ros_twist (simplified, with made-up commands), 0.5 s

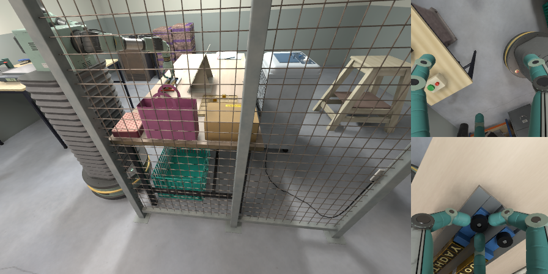R 574 -415 29, 0 0 -100, 22 -98 0, 31, tips 0 -24 132, 20 12 133, -20 12 132. L 468 413 270, 0 0 -100, 0 -100 0, 142, tips 0 82 147, 71 -41 147, -71 -41 147. Base. Camera -898 -1015 579, 76 16 -63, 17 -98 -5

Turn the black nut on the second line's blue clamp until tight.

right_twist: {linear: {x: 0.000, y: -0.001, z: -0.001}, angular: {x: 0.00, y: 0.00, z: 1.49}}
right_gripper: {position: 0.022}
right_thumb: {thumb_x: 0.000, thumb_y: 0.005, thumb_z: 0.000}
right_index: {index_x: -0.008, index_y: -0.005, index_z: -0.002}
right_middle: {middle_x: 0.007, middle_y: -0.003, middle_z: 0.000}
left_twist: {linear: {x: 0.000, y: 0.000, z: 0.000}, angular: {x: 0.00, y: 0.00, z: 0.00}}
left_gripper: {position: 0.142}
left_thumb: {thumb_x: 0.000, thumb_y: 0.000, thumb_z: 0.000}
left_index: {index_x: 0.000, index_y: 0.000, index_z: 0.000}
left_middle: {middle_x: 0.000, middle_y: 0.000, middle_z: 0.000}
cmd_vel: {linear: {x: 0.000, y: 0.000}, angular: {z: 0.000}}
